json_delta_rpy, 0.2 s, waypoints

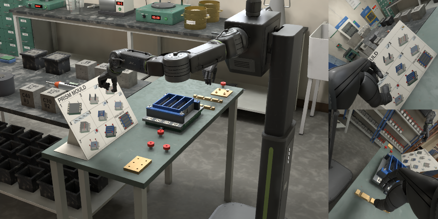R 331 -233 947, -2 1 -100, 12 99 0, 29, tips 12 19 104, 20 60 105, 5 61 105, -8 34 55, -18 32 50. L 532 403 1081, 0 -1 -100, -97 26 0, 11, tips 14 -23 91, 14 -56 92, 6 -37 62, -8 -34 56, -18 -33 50. Base. Camera -555 1891 1815, 44 -80 -41, -88 -48 -1

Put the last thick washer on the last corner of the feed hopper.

{"right": {"position": {"x": -3.8, "y": -69.9, "z": -8.7}, "rotation": {"roll": 0.0, "pitch": 0.1, "yaw": 2.1}, "thumb": {"thumb_x": -0.2, "thumb_y": 0.6, "thumb_z": -0.2}, "index": {"index_x": 0.0, "index_y": 0.1, "index_z": 0.0}, "middle": {"middle_x": 0.0, "middle_y": -0.6, "middle_z": 0.1}, "ring": {"ring_x": -0.1, "ring_y": 0.1, "ring_z": -0.7}, "little": {"little_x": 0.5, "little_y": 0.3, "little_z": -0.7}}, "left": {"position": {"x": 0.1, "y": 0.1, "z": 0.0}, "rotation": {"roll": 0.1, "pitch": 0.0, "yaw": 0.0}, "thumb": {"thumb_x": 0.1, "thumb_y": 0.0, "thumb_z": 0.0}, "index": {"index_x": 0.0, "index_y": -0.3, "index_z": 0.1}, "middle": {"middle_x": 0.0, "middle_y": 0.0, "middle_z": 0.1}, "ring": {"ring_x": 0.0, "ring_y": 0.0, "ring_z": -0.4}, "little": {"little_x": 0.2, "little_y": 0.0, "little_z": 0.0}}, "base": {"forward": -0.1, "left": 0.0, "turn_left": 0.0}}
